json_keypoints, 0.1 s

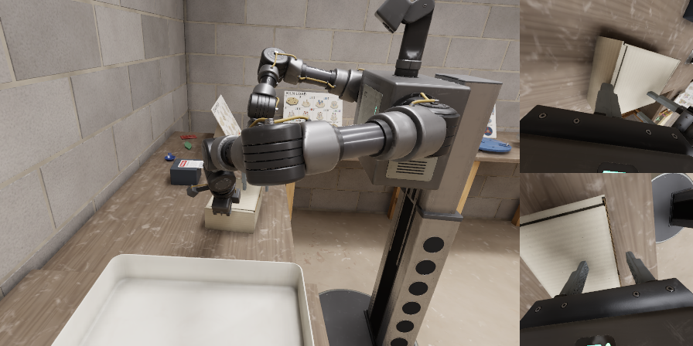R 462 -28 96, -3 0 -100, -100 1 3, 68. L 532 130 87, -1 -54 -84, -1 -84 54, 0. Base. Camera 378 933 581, 7 -91 -41, -99 -10 5
{"right": {"points": [465.9, -27.7, 215.8, 506.3, -28.4, 94.5, 418.1, -27.5, 97.2]}, "left": {"points": [532.8, 194.6, 188.7, 531.9, 121.8, 92.8, 532.1, 138.6, 82.0]}, "base": [0.0, 0.0, 0.000]}

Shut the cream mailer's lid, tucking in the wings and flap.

{"right": {"points": [466.1, -27.8, 207.7, 506.2, -28.7, 86.3, 418.2, -27.7, 89.2]}, "left": {"points": [532.8, 194.3, 186.7, 532.1, 122.0, 90.5, 532.2, 138.9, 79.8]}, "base": [0.1, 0.0, 0.000]}
